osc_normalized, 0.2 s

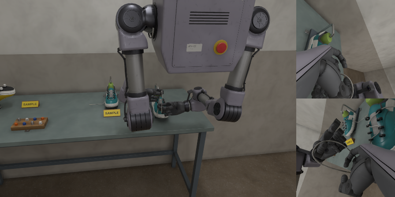R 272 42 937, -49 87 7, 79 48 -38, 9, tips 16 30 109, 22 64 110, 5 44 74, -11 40 66, -27 37 59. L 338 11 1001, -23 -97 0, -91 22 36, 13, tips 15 -27 108, 23 -66 109, 5 -44 74, -11 -40 66, -27 -37 59. Base. Camera -737 297 1496, 89 -16 -43, -17 -99 3

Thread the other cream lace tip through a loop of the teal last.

[0.000, 0.000, 0.000, 0.000, 0.000, 0.000, 0.81, 0.000, 0.007, 0.000, 0.000, 0.000, 0.000, 0.000, 0.000, 0.000, 0.000, 0.000, 0.000, 0.000, 0.000, 0.000, 0.000, 0.000, 0.000, 0.000, 0.000, 0.000, 0.74, 0.000, 0.000, 0.000, 0.000, 0.000, 0.000, 0.000, 0.000, 0.000, 0.000, 0.000, 0.000, 0.000, 0.000, 0.000, 0.000, 0.000, 0.000]
